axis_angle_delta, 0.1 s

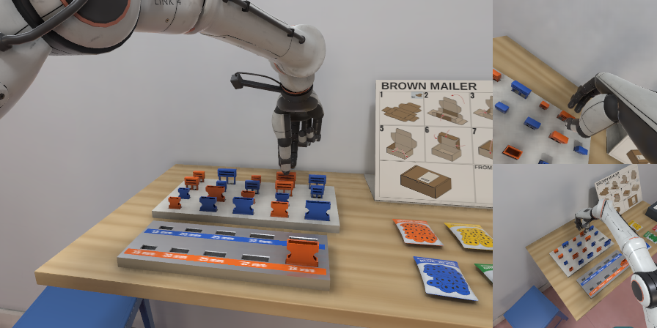R 790 -361 78, 4 -1 -100, 99 -12 4, 23, tips 21 44 177, 34 88 178, 9 89 178, -14 57 93, -30 56 84. Base. Camera 3 -318 318, 95 7 -30, 7 -100 -1

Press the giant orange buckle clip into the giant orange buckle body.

position: 0.0 -0.1 -1.2; gripper: 2.4; thumb: 0.0 -0.1 0.0; ring: 0.0 0.0 0.0; little: 0.0 0.0 0.0
